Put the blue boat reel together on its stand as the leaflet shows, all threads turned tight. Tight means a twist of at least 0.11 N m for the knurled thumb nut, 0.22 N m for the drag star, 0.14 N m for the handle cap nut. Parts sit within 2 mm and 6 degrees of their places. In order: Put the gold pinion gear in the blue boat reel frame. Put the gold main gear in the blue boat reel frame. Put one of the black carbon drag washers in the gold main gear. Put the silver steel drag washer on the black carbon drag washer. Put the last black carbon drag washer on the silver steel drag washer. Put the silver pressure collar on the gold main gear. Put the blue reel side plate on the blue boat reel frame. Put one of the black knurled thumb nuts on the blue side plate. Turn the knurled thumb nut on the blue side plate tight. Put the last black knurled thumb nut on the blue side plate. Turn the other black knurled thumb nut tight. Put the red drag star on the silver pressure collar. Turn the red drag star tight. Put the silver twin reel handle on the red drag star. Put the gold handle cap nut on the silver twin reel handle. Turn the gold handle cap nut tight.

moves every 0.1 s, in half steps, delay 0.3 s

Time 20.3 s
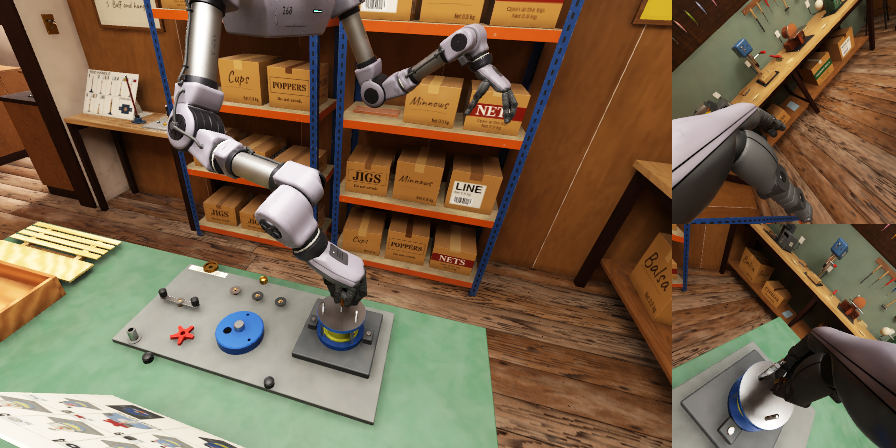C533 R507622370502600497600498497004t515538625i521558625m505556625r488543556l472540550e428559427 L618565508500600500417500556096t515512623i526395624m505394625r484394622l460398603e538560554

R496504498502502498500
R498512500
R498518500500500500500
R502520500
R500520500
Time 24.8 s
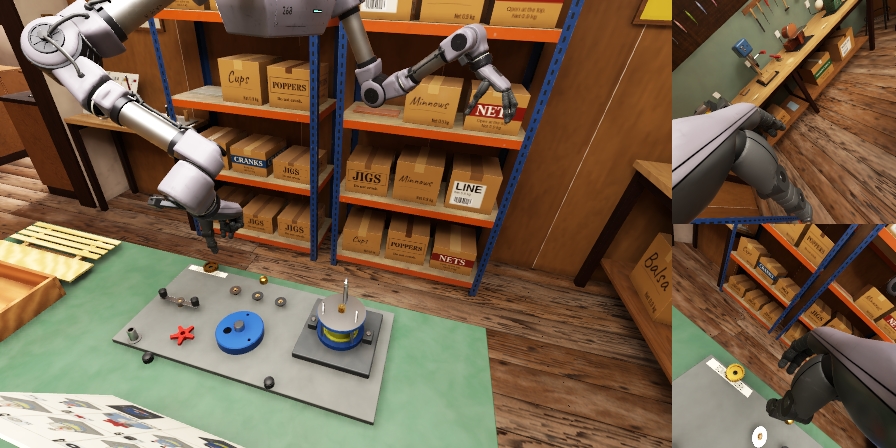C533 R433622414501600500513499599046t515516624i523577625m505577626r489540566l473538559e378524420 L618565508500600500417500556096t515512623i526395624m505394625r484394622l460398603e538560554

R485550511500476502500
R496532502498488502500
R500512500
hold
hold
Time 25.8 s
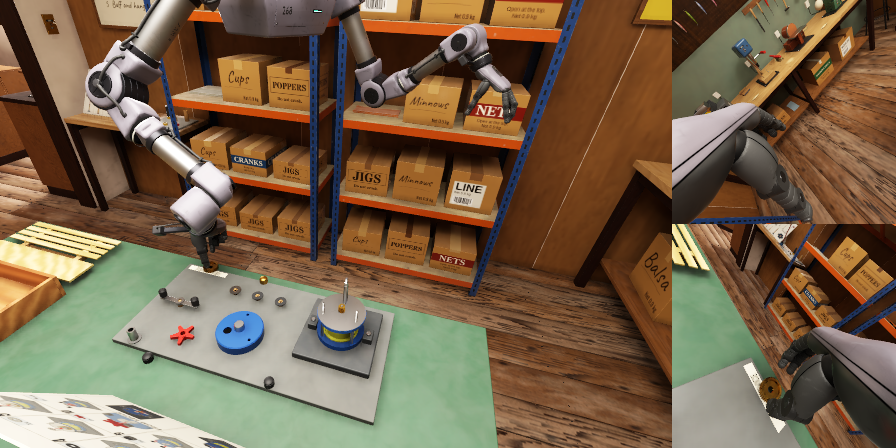C533 R421639422500600500478500597046t515516624i523577625m505577626r489540566l473538559e384544442 L618565508500600500417500556096t515512623i526395624m505394625r484394622l460398603e538560554

R502524500
R500516498500498500500
R500508500
R500502500500500500500
hold
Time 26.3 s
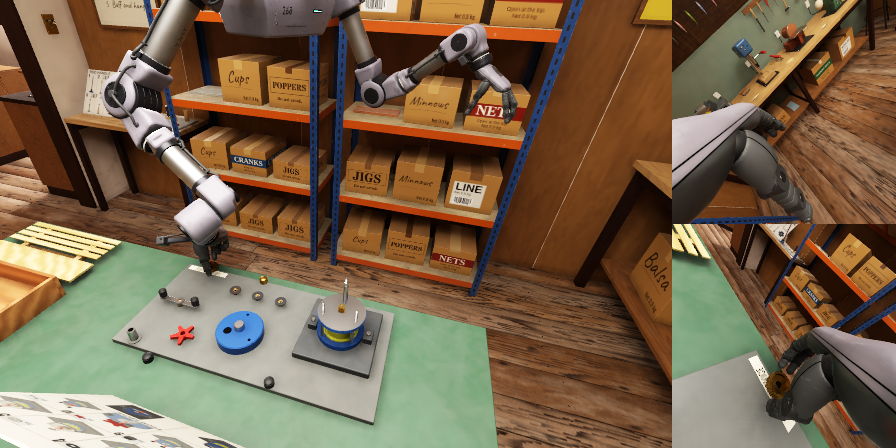C533 R422647422500600500477500597046t515516624i523577625m505577626r489540566l473538559e389549445 L618565508500600500417500556096t515512623i526395624m505394625r484394622l460398603e538560554

hold
Rt500504500i500497500m500496500
Rt500508500i499494500m500493500
Rt500511500i499491500m500490500
Rt500511500i499490500m500494500
Rt500504500i500496500m500499500
Rt500502499i500501500m500497499
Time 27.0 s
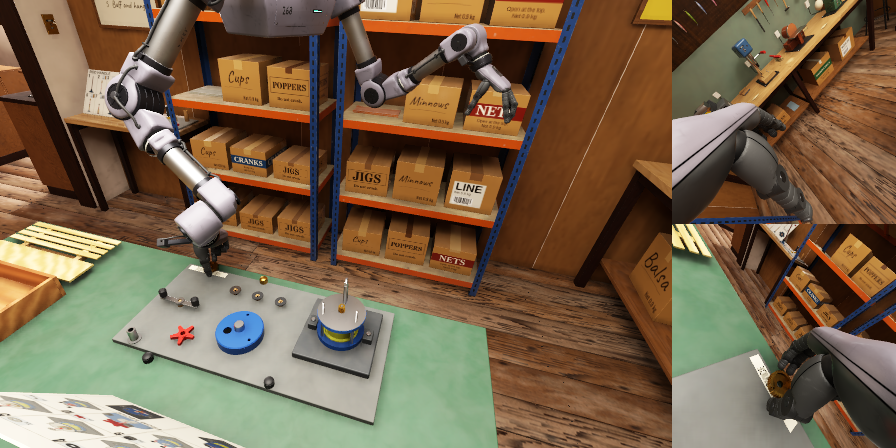C533 R422647422500600500477500597040t515519624i523574625m505574626r489540566l473538559e389549446 L618565508500600500417500556096t515512623i526395624m505394625r484394622l460398603e538560554

Rt501508498i500498499m500495498r500500498l500500499
Rt501511497i500496499m500493498r500500497l500500497
Rm500494498
Ri500496499m500493498r500500497
Rr500500497l500500498
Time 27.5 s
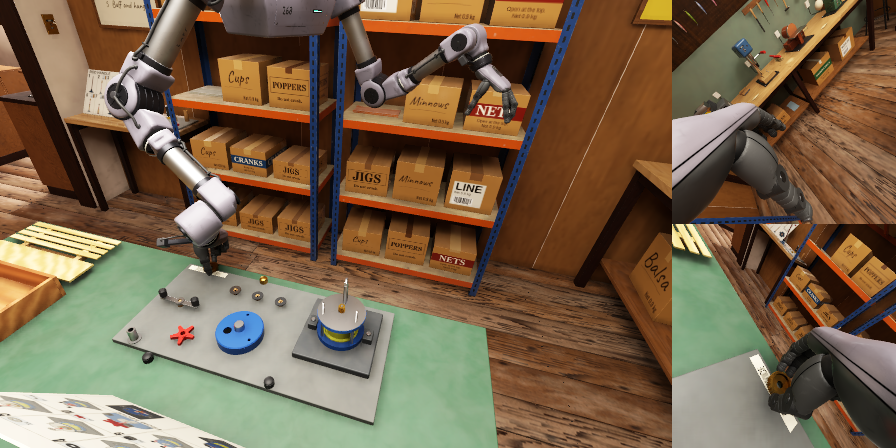C533 R422647422500600500477500597031t515523625i522570625m505570626r489540566l473538559e389549446 L618565508500600500417500556096t515512623i526395624m505394625r484394622l460398603e538560554

Rl500500498
Ri500496499r500500497l500500498
R500488500l500501498
R502464500500502500500r500501497l500501498
R506438494500510500500
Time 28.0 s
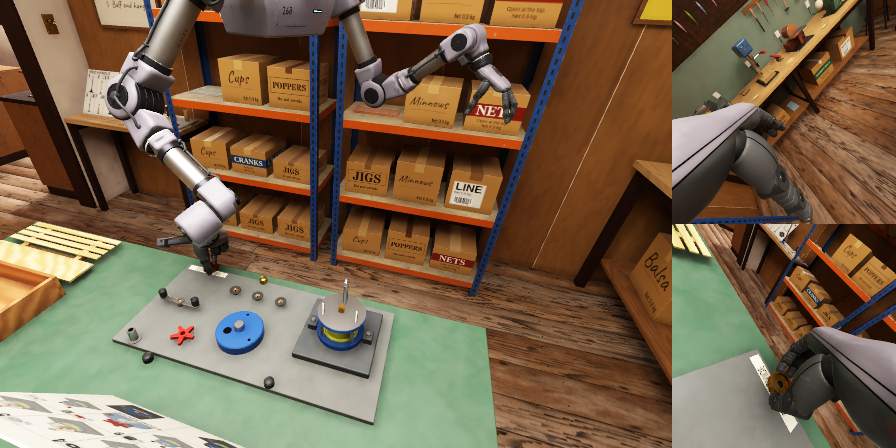C533 R422647422500600500477500597030t515524624i522569625m505569626r489540561l473538555e389549446 L618565508500600500417500556096t515512623i526395624m505394625r484394622l460398603e538560554

R515418487500522500500t501511498r500501498l500501498
R533410480500530498500t501512497i500495499m500493498r500501498
R550414473502534498500t501514497i500494499m500492498
R564426468502536500500r500501499l500501499
R574436462502538500500t501514497m500491497r500501500
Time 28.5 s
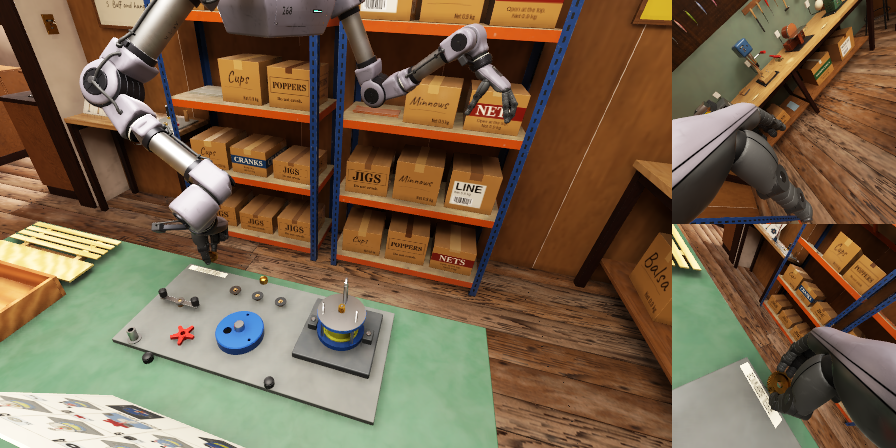C533 R423635421499600499485500599030t515524624i522569625m505569626r488541557l473539552e381539438 L618565508500600500417500556096t515512623i526395624m505394625r484394622l460398603e538560554

R580446458502540498500r500501500
R583454455502538498500
R589460451500538498500
R591468451500538498500
R591474453500538498500
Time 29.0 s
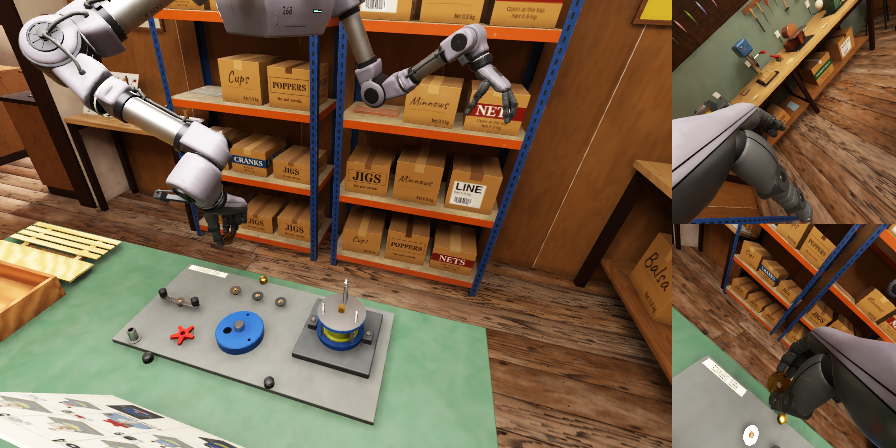C533 R440616412499600500518500598029t515525624i522568625m505569626r488543556l472540551e380522416 L618565508500600500417500556096t515512623i526395624m505394625r484394622l460398603e538560554

R589476453500538500500t501513497m500493497
R589480453500538500500t501514497m500492497
R591486451498538498500
R593490451498538498500
R591492451498538500500
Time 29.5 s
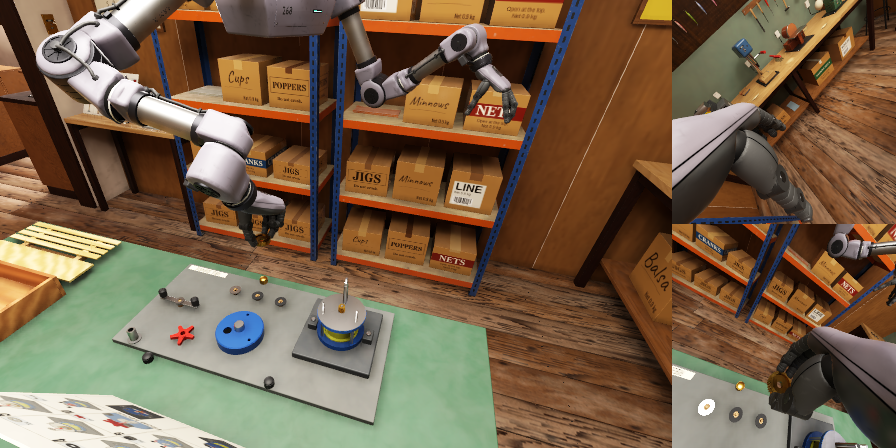C533 R465607399499600501552500586029t515525624i522568625m505569626r488543556l472540551e389529412 L618565508500600500417500556096t515512623i526395624m505394625r484394622l460398603e538560554

R591496451500540500500
R591500451500542500500
R589506453498544500500
R581514456496546500500
R562520467496542500500
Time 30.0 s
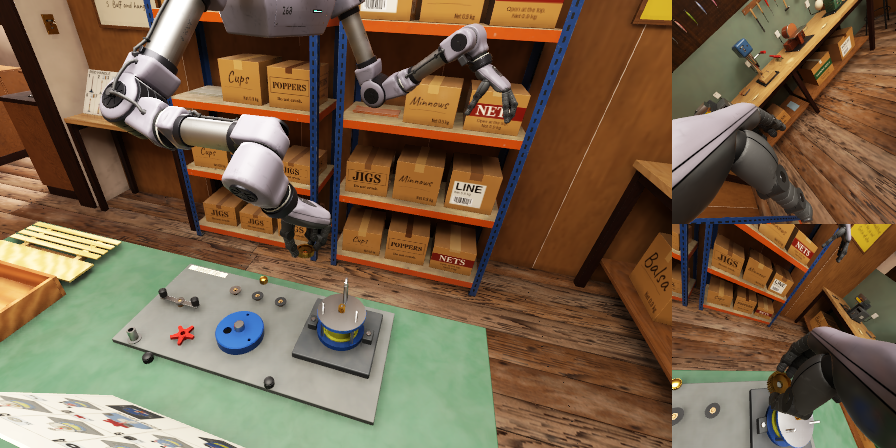C533 R490604386500600502579499561029t515525624i522568625m505569625r488543556l472540551e408546415 L618565508500600500417500556096t515512623i526395624m505394625r484394622l460398603e538560554

R537526480498534500500
R517522491498520500500
R504512496498510500500
Rt500512497i500495499m500493498
Rt500510498i500496499m500494498
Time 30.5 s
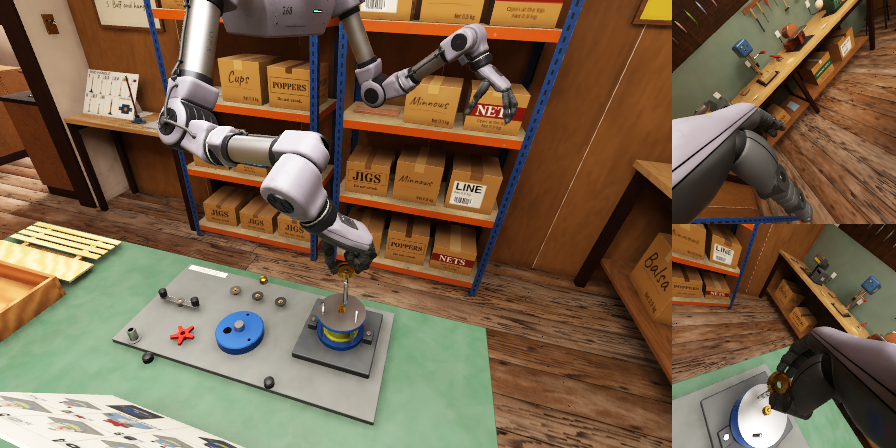C533 R509608376500600502596499527029t515525624i522568625m505569625r488543556l472540551e427556421 L618565508500600500417500556096t515512623i526395624m505394625r484394622l460398603e538560554

hold
R498502500
hold
R496502498
R498502498
